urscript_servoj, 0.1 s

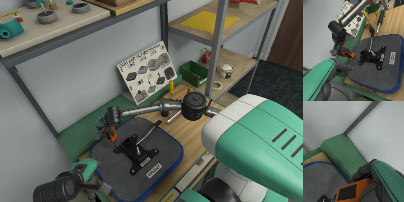R joints 103 -13 -91 46 66 -72 47, 608 159 256, 3 -12 -99, 97 24 0, 36, tips 7 16 124, 20 65 125, 5 68 125, -11 72 121, -28 86 110. L joints 95 96 -50 116 121 -89 -16, 343 339 418, 1 0 -100, -70 71 -1, 96, tips 15 12 123, 21 -106 124, 4 -106 125, -13 -107 122, -28 -104 102. Torso joints 273. Base. Camera -8 368 1027, 55 -46 -69, -69 -72 -8
servoj([1.7932, -0.2337, -1.5944, 0.7967, 1.1516, -1.2484, 0.8266]) # right
rq_move(161) # right
set_thumb([0.007, 0.016, 0.124]) # right
set_index([0.020, 0.065, 0.125]) # right
set_middle([0.005, 0.068, 0.125]) # right
set_ring([-0.011, 0.072, 0.121]) # right
set_little([-0.028, 0.086, 0.110]) # right
servoj([1.6639, 1.6754, -0.8795, 2.0198, 2.1149, -1.5531, -0.2782]) # left
rq_move(0) # left
set_thumb([0.015, 0.012, 0.123]) # left
set_index([0.021, -0.106, 0.124]) # left
set_middle([0.004, -0.106, 0.125]) # left
set_ring([-0.013, -0.107, 0.122]) # left
set_little([-0.028, -0.104, 0.102]) # left
set_torso([0.273])
set_base([0.000, 0.000, 0.0000])

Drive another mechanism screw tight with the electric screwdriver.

servoj([1.7816, -0.1796, -1.5675, 0.8575, 1.1688, -1.2110, 0.7320]) # right
rq_move(200) # right
set_thumb([0.029, 0.069, 0.100]) # right
set_index([0.019, 0.044, 0.117]) # right
set_middle([0.005, 0.054, 0.119]) # right
set_ring([-0.011, 0.063, 0.118]) # right
set_little([-0.028, 0.088, 0.109]) # right
servoj([1.6635, 1.6762, -0.8799, 2.0210, 2.1149, -1.5524, -0.2781]) # left
set_base([0.000, 0.000, 0.0002])
